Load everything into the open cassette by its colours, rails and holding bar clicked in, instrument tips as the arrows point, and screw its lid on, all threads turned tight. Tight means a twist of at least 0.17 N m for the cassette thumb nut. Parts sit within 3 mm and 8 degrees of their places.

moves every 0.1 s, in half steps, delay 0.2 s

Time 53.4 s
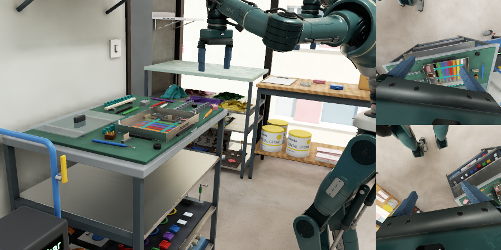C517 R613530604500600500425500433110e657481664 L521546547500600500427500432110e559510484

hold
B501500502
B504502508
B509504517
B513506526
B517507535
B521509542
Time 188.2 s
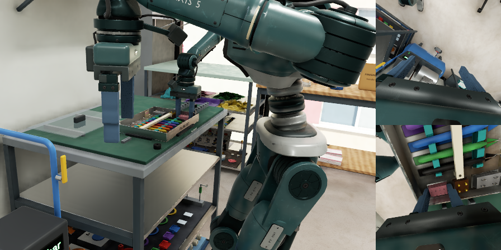C517 R499599583500600499408500540049e541510636 L474546382499600500500500400110e546510367

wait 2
R500486500
R500470500
R500448500
R500434500
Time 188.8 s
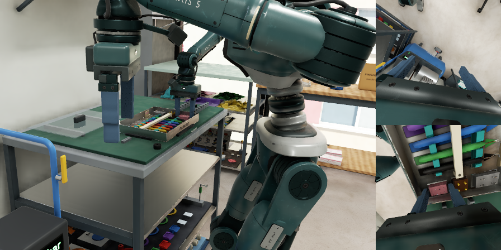C517 R499596583500600499408500540049e543510636 L474546382499600500500500400110e546510367

R500444500
R500462500
R500482500
hold
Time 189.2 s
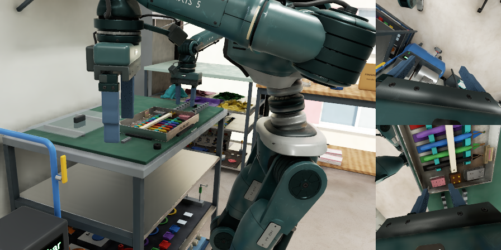C517 R499584583499600499408500540049e548508636 L474546382499600500500500400110e546510367

hold
hold
B502504500
B504511500
B508518500
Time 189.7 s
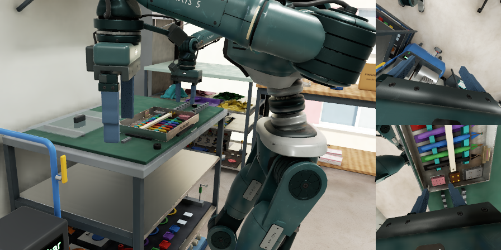C517 R499584583500600499408500540049e548508636 L474545382499600500500500400110e545510367

B511524499
B513529499
B513532499
B513533499
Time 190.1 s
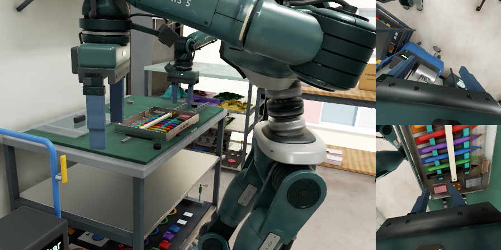C517 R494584573500600499409500540049e544508626 L469545372499600500500500400110e541510357

R500498500 B513531499
B512527499
B510522500
B507516500
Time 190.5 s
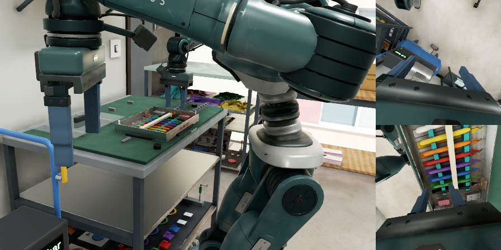C517 R489584560500600499409500541049e538508613 L463546359499600500500500400110e535510344

B503508500
hold
hold
hold
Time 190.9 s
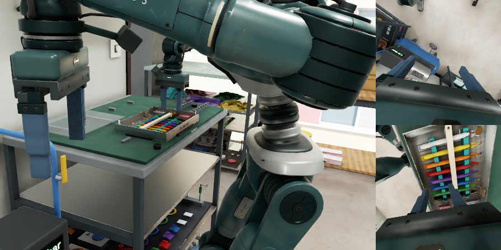C517 R487584555500600499409500541049e536508609 L461546354500600500500500400110e533510339

hold
hold
hold
R498500500500500500472
